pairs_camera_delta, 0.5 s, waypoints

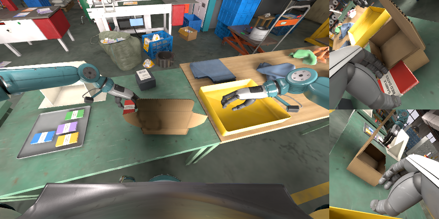R 303 -12 510, -26 53 81, -95 -29 -11, 35, tips 15 22 124, 21 72 125, 4 72 125. L -178 -15 561, 0 58 81, -99 9 -7, 50, tips 15 -11 124, 21 -76 125, 4 -76 126. Base. Head 0 54. Camera 1377, 0 -58 -81

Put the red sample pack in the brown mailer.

R: position x=+0 y=+0 z=+0 rotation rx=+0.0 ry=-0.1 rz=+0.0 grip=-1 thumb thumb_x=+0 thumb_y=+0 thumb_z=+1 index index_x=+0 index_y=+0 index_z=+1 middle middle_x=+0 middle_y=+0 middle_z=+0 | L: position x=+153 y=+19 z=+11 rotation rx=+0.0 ry=+4.6 rz=+6.6 grip=-15 thumb thumb_x=+1 thumb_y=-24 thumb_z=-4 index index_x=+0 index_y=+14 index_z=-3 middle middle_x=+0 middle_y=+8 middle_z=-2 | head pan=-0.1 tilt=-0.1
